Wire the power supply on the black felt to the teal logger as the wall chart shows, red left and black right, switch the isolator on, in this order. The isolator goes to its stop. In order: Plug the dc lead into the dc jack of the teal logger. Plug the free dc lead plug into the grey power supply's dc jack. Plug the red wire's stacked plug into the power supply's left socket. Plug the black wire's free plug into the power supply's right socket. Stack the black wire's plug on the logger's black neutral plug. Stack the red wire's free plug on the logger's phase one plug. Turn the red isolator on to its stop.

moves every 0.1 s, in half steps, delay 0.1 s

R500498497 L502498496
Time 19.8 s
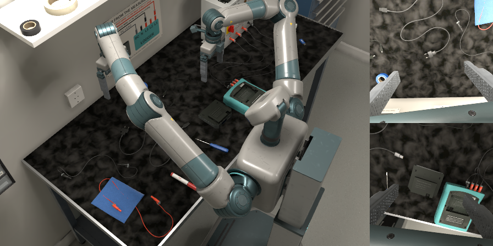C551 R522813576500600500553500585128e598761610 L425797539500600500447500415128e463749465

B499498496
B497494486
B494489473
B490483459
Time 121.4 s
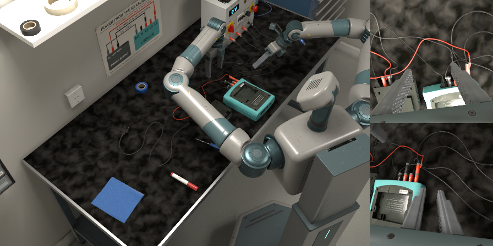C551 R579850630442581512560533573026e701790605 L524844606499600502567499574080e480792531

R486486665549514523500e498530508 L464472452
R486486665550512525500e495538511 L480486473
R487486662551510524505
R481488649551510524500
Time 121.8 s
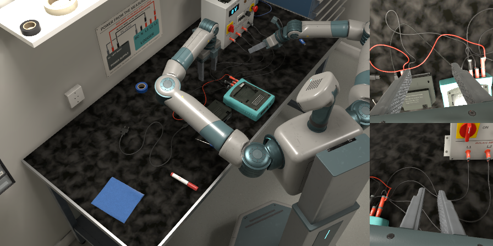C551 R576848657435566537562520576031e701795607 L518839598500600501567500574080e476791526

R472488631551508524500
R459494606549506523500 L501498497
R452498580543504522503
R458500552535502517500
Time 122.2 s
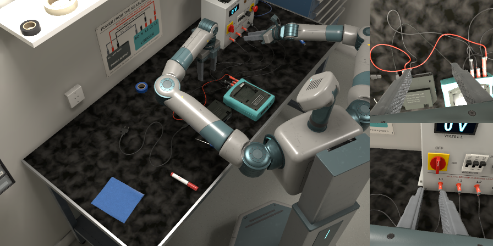C551 R571847679429545555564506577034e696808610 L518839598500600500567500574080e476791526

R469500533525502512500
hold
R491498504508502504500
hold
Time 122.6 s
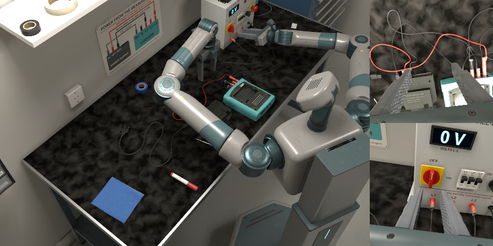C551 R566847685427533560564500577034e694817611 L518839598500600500567500574080e476791526

hold
hold
hold
hold
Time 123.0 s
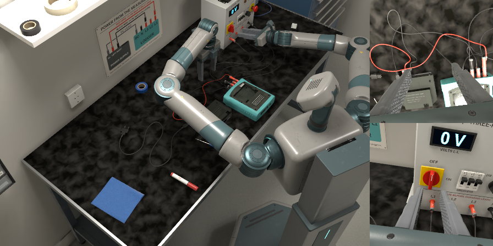C551 R566847685427531561564500576034e693819611 L518839598500600500567500574080e476791526

hold
R499498496
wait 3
R489496502500500500497
R481496510
R465496520500500500496
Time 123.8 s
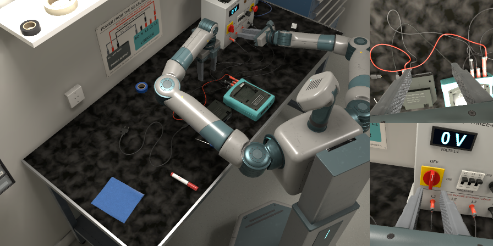C551 R565847685427531561564500576031e692818612 L518839598500600500567500574080e476791526

R457498529
R455498530501498502500
R460498526
R473498520
